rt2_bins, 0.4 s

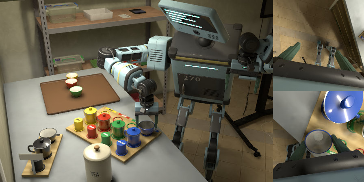R 477 -202 825, 0 1 -100, 32 -95 -1, 79. L 391 203 1058, 0 0 -100, 0 -100 0, 110. Base. Camera 1640 151 1654, -84 -29 -46, -33 94 0

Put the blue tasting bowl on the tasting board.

0 128 128 128 128 128 128 47 128 128 128 128 128 128 0 128 128 128
